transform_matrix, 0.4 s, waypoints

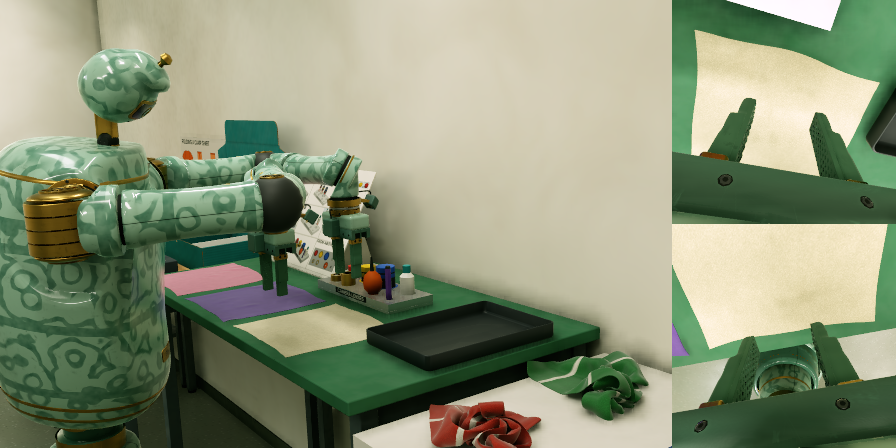R 353 124 953, 0 0 -100, 53 -85 -1, 49. L 500 215 958, 0 0 -100, 54 -84 0, 51. Base. Camera 484 -1372 1336, 0 98 -17, 100 -1 -5
right matrix: 0.847 0.531 -0.004 0.353 0.531 -0.847 0.004 0.124 -0.001 -0.005 -1.000 0.953; gripper: 0.049
left matrix: 0.844 0.536 0.003 0.500 0.536 -0.844 -0.002 0.215 0.002 0.003 -1.000 0.958; gripper: 0.051
base: 0.000 0.000 0.000

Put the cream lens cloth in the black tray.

right matrix: 0.847 0.531 -0.004 0.352 0.531 -0.847 0.005 0.124 -0.001 -0.006 -1.000 0.900
left matrix: 0.844 0.536 0.011 0.501 0.536 -0.844 0.000 0.213 0.009 0.006 -1.000 0.903
